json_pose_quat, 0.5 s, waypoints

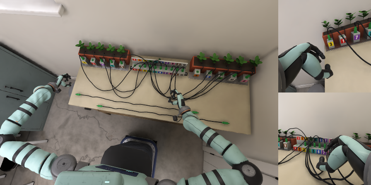R 541 -198 111, 33 74 -58, 92 -13 37, 10, tips 14 23 90, 14 55 92, 5 36 62. L 548 471 95, 25 -41 -88, -94 -33 -11, 11, tips 15 -23 91, 14 -56 92, 5 -37 62. Base. Camera 311 -139 940, 25 15 -96, 18 -98 -10
{"right": {"position": [0.541, -0.198, 0.111], "rotation": [0.152, -0.616, -0.642, -0.430], "gripper": 0.010, "thumb": [0.014, 0.023, 0.090], "index": [0.014, 0.055, 0.092], "middle": [0.005, 0.036, 0.062]}, "left": {"position": [0.548, 0.471, 0.095], "rotation": [0.096, 0.781, -0.572, 0.229], "gripper": 0.011, "thumb": [0.015, -0.023, 0.091], "index": [0.014, -0.056, 0.092], "middle": [0.005, -0.037, 0.062]}, "base": [0.000, 0.000, 0.000]}

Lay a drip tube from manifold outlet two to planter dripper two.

{"right": {"position": [0.503, -0.321, 0.096], "rotation": [0.040, -0.592, -0.780, -0.200], "thumb": [0.014, 0.024, 0.090]}, "left": {"position": [0.505, 0.458, 0.081], "rotation": [-0.011, 0.746, -0.663, 0.061], "index": [0.014, -0.055, 0.091], "middle": [0.005, -0.037, 0.061]}}
